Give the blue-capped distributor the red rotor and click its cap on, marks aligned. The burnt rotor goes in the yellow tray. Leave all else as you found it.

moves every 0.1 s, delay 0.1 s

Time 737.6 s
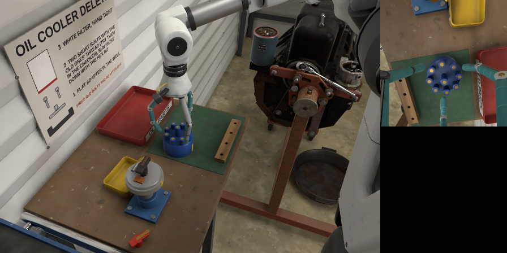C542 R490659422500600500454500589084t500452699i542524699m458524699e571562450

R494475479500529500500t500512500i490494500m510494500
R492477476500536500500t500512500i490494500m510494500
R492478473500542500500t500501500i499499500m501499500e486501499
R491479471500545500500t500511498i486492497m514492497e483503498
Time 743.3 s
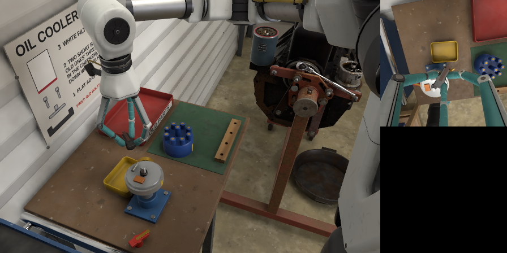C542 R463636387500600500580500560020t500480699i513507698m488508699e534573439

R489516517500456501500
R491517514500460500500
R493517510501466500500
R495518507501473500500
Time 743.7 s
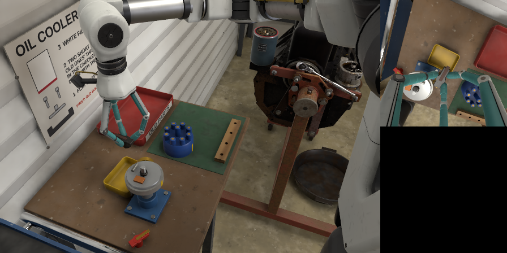C542 R460642393500600500541500591019t500480699i513507698m488508698e534573439

R497524504500481501500
R499533502
R500541500
R500545499
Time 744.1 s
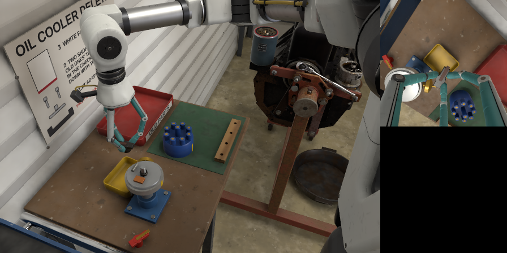C542 R458649394500600500521500598019t500480699i513507698m488508698e535575439

R501542499501499500500
R501532499
R501520499
R501510498t500510497i501495500m503492499
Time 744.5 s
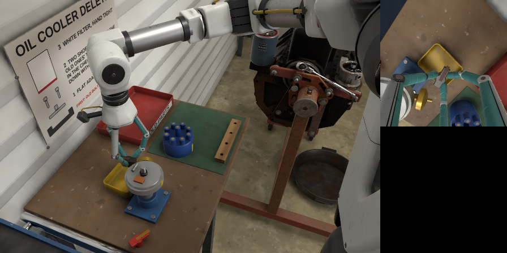C542 R458665395500600501520499598019t500480699i513507698m488508698e535580437

hold
hold
hold
R501498499
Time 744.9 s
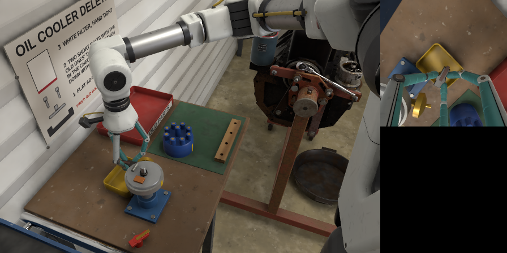C542 R458667395500600501520499598020t500481699i513507699m488508699e535581437

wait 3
R501498499
hold
hold
R499502499
R498507499499500500500
R498516499
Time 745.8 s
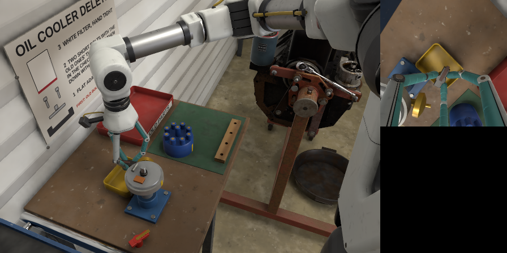C542 R458667395500600500520500598020t500481699i513507699m488508699e535581436

R499523499
R500522498
R501517498
R501510498
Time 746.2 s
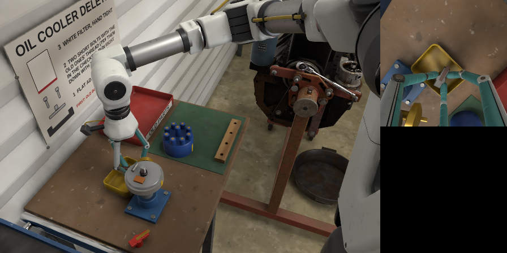C542 R457675395500600500520500598020t500481699i513507699m488508699e535584435

Rt500507498i500497499m502494498
R501502499t500503499i500499499m501498499
Rt500499500i501500500m499500500
Rt500499500i502501500m499501500
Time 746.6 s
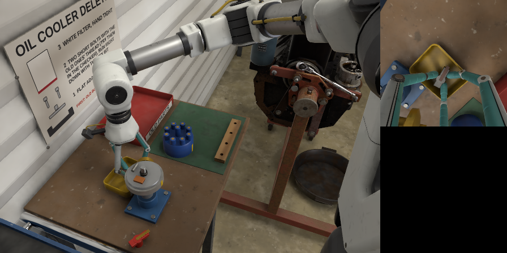C542 R457676394500600500520500598021t500480699i513507698m488509699e535585435

Rt500498500m498501500
Rt500498500i503501500m497501500
Rt500496500i503502500m496501500
Rt500498500i504503501m495502500
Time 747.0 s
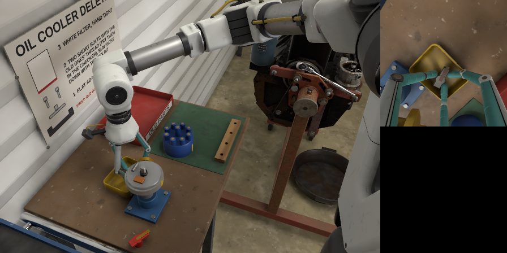C542 R457676394500600500520500598027t500476699i516508698m484510699e535585435

Rt500501500i504503501m496502500
R500496499t500502500m497501500
R501490499t500501500
R501478499
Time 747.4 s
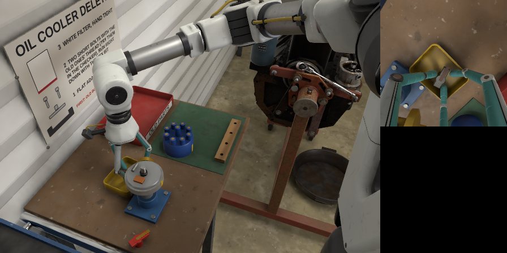C542 R457676394500600500520500598033t500477699i520511699m480511699e535584435

R501464499
R500452499
R501445499
R502442494501498499500
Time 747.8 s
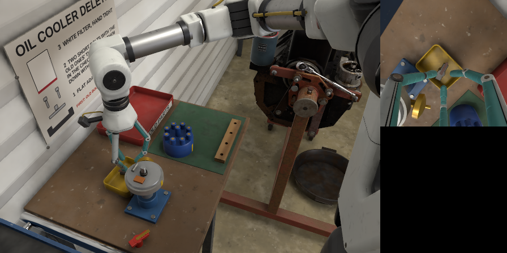C542 R457662395500600500520500598033t500477699i520511699m480511699e535579437

R504443484501493499500
R506448470502487499500t500496500i504503500m496502500
R509455457504481499500
R512464446505477500500i503502500
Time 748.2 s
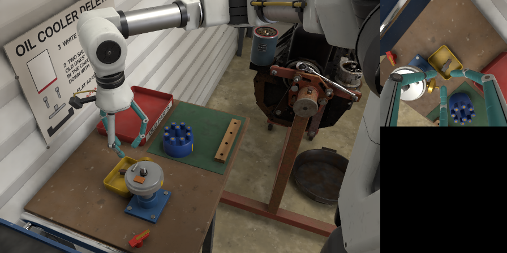C542 R459644387500600502507498600040t500474699i523513699m477513699e531574437

R514473439505475500500
R515483435504474500500
R515492433504474500500
R515504434504474500500
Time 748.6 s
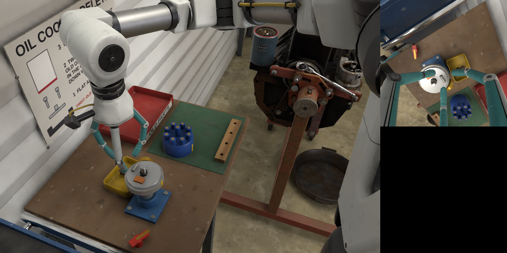C542 R463637366498600507478493597042t500473699i523514699m476514699e519574430

R515515437504474501500
R514528444504475501500
R512541455503477502500
R508549469502482502500
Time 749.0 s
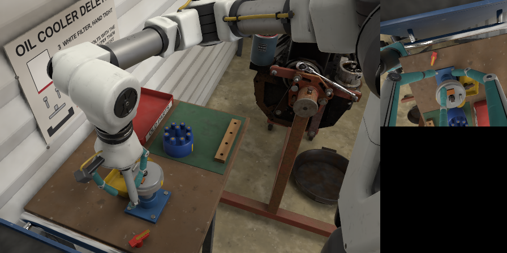C542 R468645347494599511450488586042t500473699i523514699m476513699e509579419

R505550483
R503547492500495501500
R502544497
R501538498
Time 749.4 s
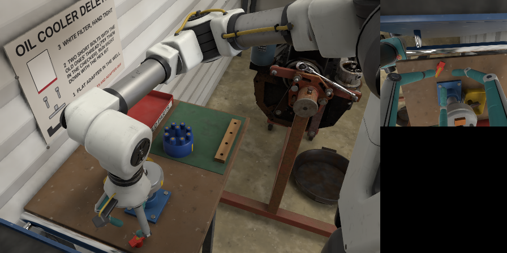C542 R469662343492599511442486581042t500473699i523514699m476513699e510586416

R501530499500500500500
R501519499
R501510499
hold
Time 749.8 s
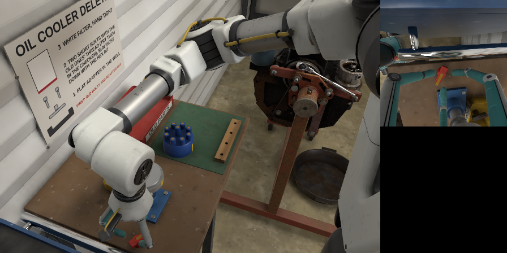C542 R469671343492599511442486581042t500473699i523514699m476513699e512589415

hold
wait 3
R500502500501500501500
R500505500502500502500
R501511501503500502500
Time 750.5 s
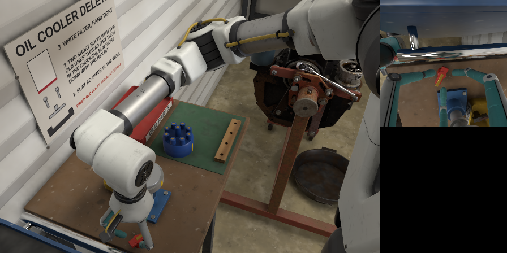C542 R469671343492599511442486581042t500473699i523514699m476513699e512590415

R501514500t500503500i498499500m502499500
R501514500502500501500t500508500i493496500m507496500
R500511500t500512500i490494500m510494500
R500507499t500506500i495497500m506497500
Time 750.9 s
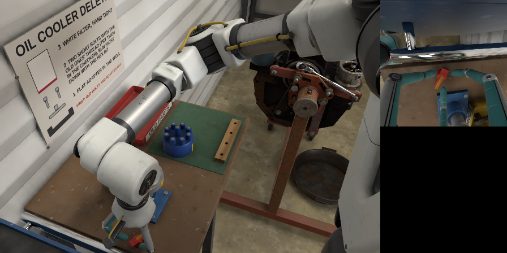C542 R468676344490599514443483580032t500478699i519511699m480511699e512592414

Rt500504498i495497498m505497498
Rt500507497i492493496m508494496
Rm507493497
Ri495494498m504495498
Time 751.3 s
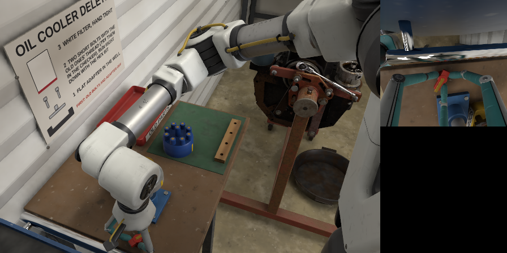C542 R468677344490598514443483580022t500481699i514510698m486510698e512592413

Rt500506499i499496500m501496500
Rm500496500
hold
Rt500507498i497494498m502494498
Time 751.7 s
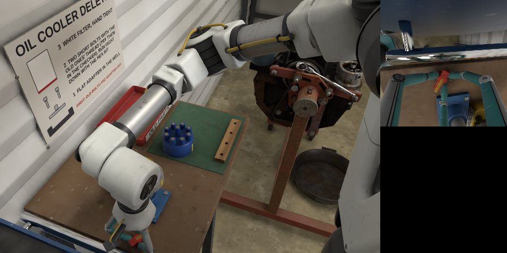C542 R468677344490598514443483580022t500482699i514510699m486510699e512592413

Rt500508498i496493498m503493498
R501496499t500509498i495492498m504492498
R501490499t500508498i496493498
R501478499t500507498i498494499m501494499
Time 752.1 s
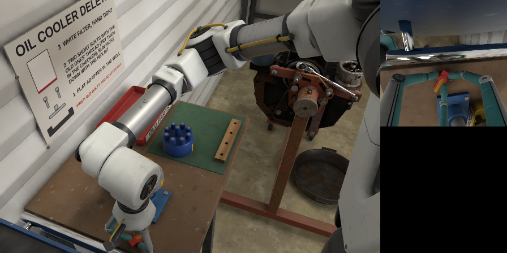C542 R468677344490598514443483580021t500481699i513509698m486508698e512592414

R501465499t500506499i501496500m499496500
R501453499500499500500
R501446501500497500500t500507498
R501441505500492500500t500509497
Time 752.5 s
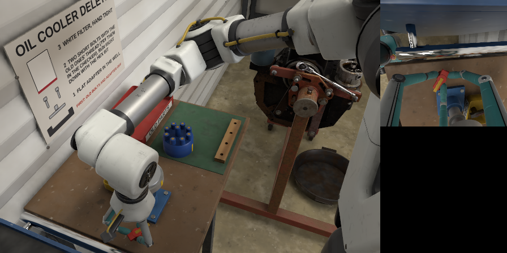C542 R469665344490598514442483580022t500480700i514508699m486508699e510586416

R502437511499485499500
R504437521499479498500
R505439532499476498500t500506498
R507449543499475498500t500507498i498494499m501495499
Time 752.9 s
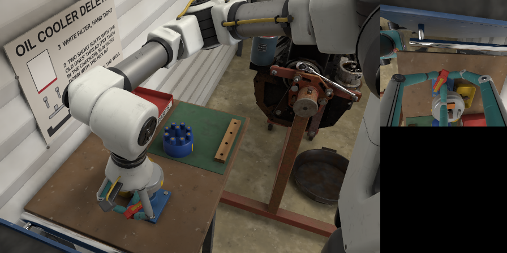C542 R469645349488599511429484568022t500481699i514509699m486509699e512573425

R507460552499476498500t500509497i497494498m502494498
R508478552500478498500t500511497i497493498m503493498
R506497544500483499500t500510497
R505511530500488499500t500508498i499494499m500495499
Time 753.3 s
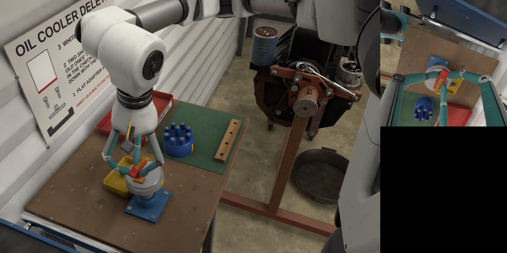C542 R471633366487599506413486546021t500481699i514508699m486508698e527564438

R502516516t500506498i500496499m499496499
R501514506m499496500
Rt500507498m500496500
Rt500509498
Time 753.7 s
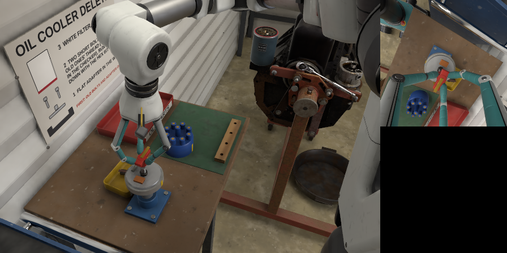C542 R472638372488599505409487539022t500480699i514508698m485508698e532565440

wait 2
Rt500507498
hold
R501500498
hold
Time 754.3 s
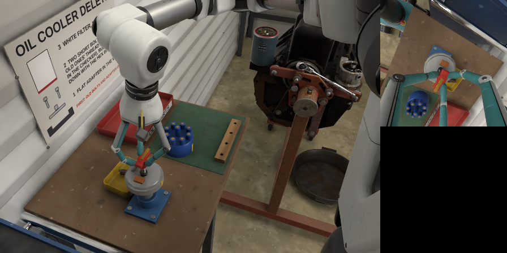C542 R472638372488599505409487540022t500481699i514509698m485508699e532565440

hold
hold
R500499499
R499500499500500498500
R498500499499500495500
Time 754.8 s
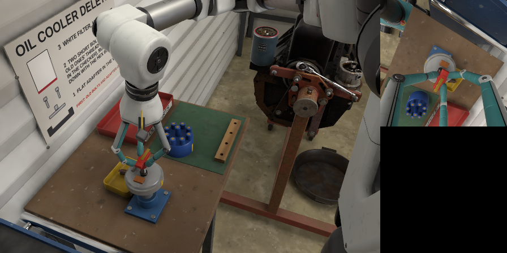C542 R471638372488599505409487540022t500481699i514509698m485508699e531565440

R498502499499500495500
R499503499499500496500
R500505499
R501505499
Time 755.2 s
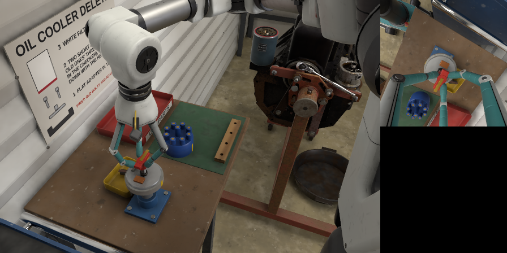C542 R471640372493600504409492540022t500481699i514509698m485508699e530566439

R501506499
R501506499
R501506499
R500506499
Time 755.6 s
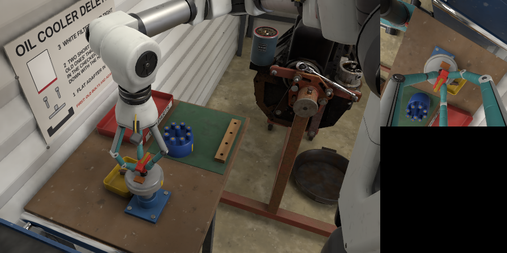C542 R471642372493600504409492540022t500481699i514508698m485508699e530567439

R500505499
R500504499
hold
R501499499t500508498m501495499
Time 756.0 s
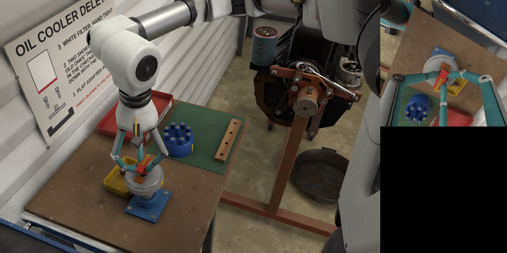C542 R471644372493600504409492540022t500480699i514508698m486508699e530568439

Ri499495500
hold
Rt500509497
hold
hold
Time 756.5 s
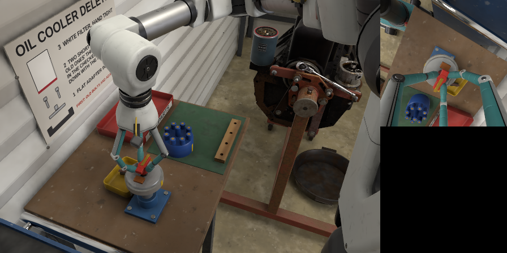C542 R471643372493600504409492540022t500481699i514508699m486508699e530568439

Rt500507498i499496499
Rt500503500i500498500m500498500
Rt500499500i501500500m499500500
Rt500499500i501501500m499501500
Rt500499500i502501500m498501500
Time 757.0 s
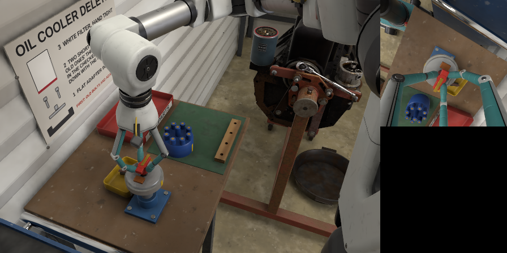C542 R471643372493600504409492540023t500480699i514508699m486508699e530568439

Rt500498500i502501500m497501500
hold
hold
Ri503502500m498501500
R501493498t500499500i504502500m497502500
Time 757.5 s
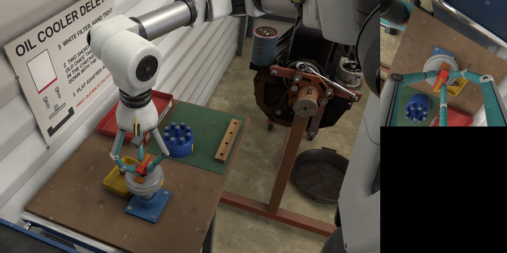C542 R471644372493600504409492540029t500477699i516510699m483510699e530568439

R501486499m497502501
R502479502t500494500i507504500m493504501
R504475508t500488500i511506500m489506500
R509479521499500499500t500484500i514508500m486508500
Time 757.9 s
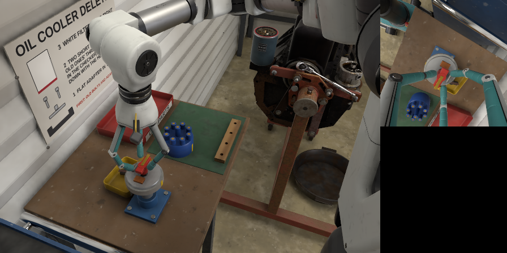C542 R471639373493600504409492540040t500473699i523513699m477513699e531565440

R515487537t500483500i515509500m485509500
R521499551499500498500t500483500i516509500m484509500
R524508559499500498500t500483500i516509500m484509500
R524516562499500497500t500486500i513507500m487507500
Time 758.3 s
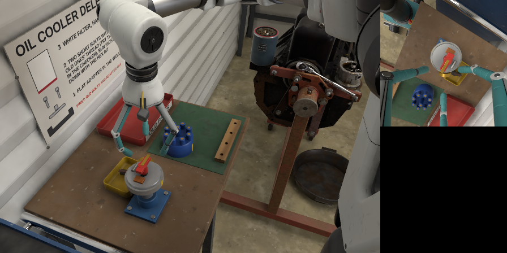C542 R476636386495600503408494540084t500451699i542524699m458524699e546561447

R524521562499500497500t500492500
R523525560499500497500m497502500
R523529558499500498500
R521533552499500498500
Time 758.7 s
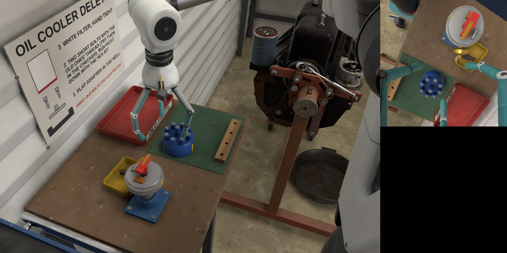C542 R484644407498600501408498540106t500440699i552530699m448530700e563558451

R518535545
R513532532500500499500
R508526519
R504516508
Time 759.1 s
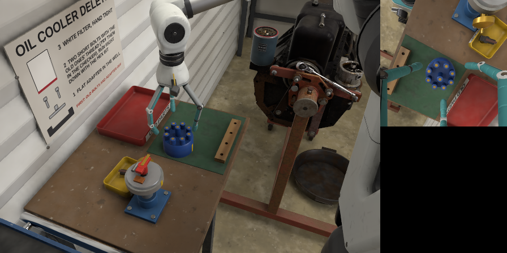C542 R490655422500600500408500540107t500440699i552530699m449530700e570557451

R502507502500500500500
hold
hold
hold
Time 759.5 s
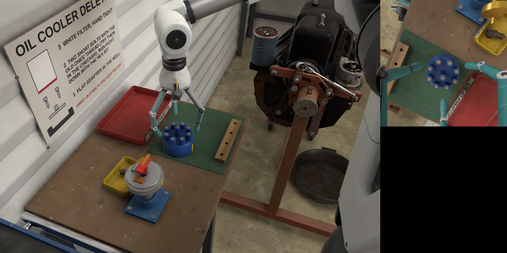C542 R491658423500600499408500540107t500440699i552530699m449530700e570558451

R501503498
R501508498
R501518498
R501527498
R501533498
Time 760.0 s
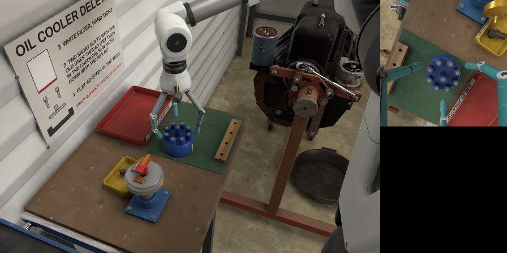C542 R491662423500600500408500540107t500440699i552530699m449530700e569560451

R501534498
R501527499
R501519499t500503500i497498500m502499500
R501510499t500508500i492496500m507496500
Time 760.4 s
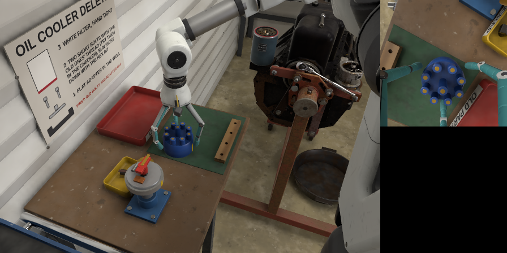C542 R491673423501600499408501540107t500440699i552530699m449530700e567564450

R501505499t500512500i489494500m510494500
Rt500501500i498499500m502499500
Rt500512499i485491499m515491499
Rt500528495i467481493m535479493
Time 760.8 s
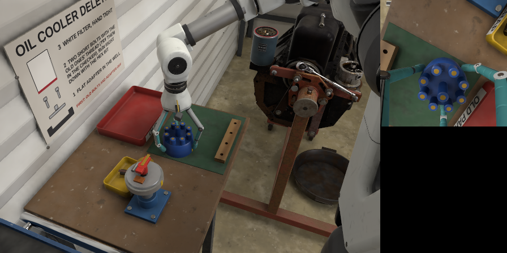C542 R491675423500600500408500540091t500447699i544525699m454527699e566564450

Rt500543490i449471484m552469484
Rm552470484
Rm552469484
Rt500539492i452470484m551468484
Rt500537493i453471485m549469485
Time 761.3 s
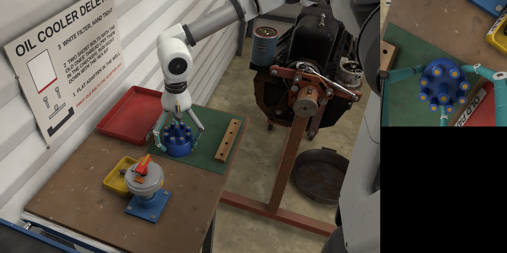C542 R491676423500600500408500540087t500451698i542525699m456527699e566564450

hold
Ri454472486
R500495498
R500489498
R500476497
R500460495t500536493m548468485
R497446489e508481504
